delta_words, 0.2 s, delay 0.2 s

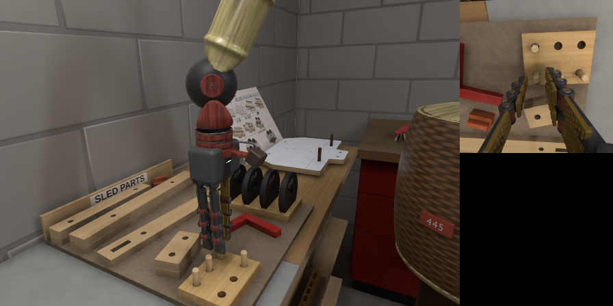R -29 310 486, 0 100 0, -49 0 -87, 29. Base. Camera 390, -1 29 96, 100 3 0

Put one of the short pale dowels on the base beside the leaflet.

R right 1 down 18 tipaway 0
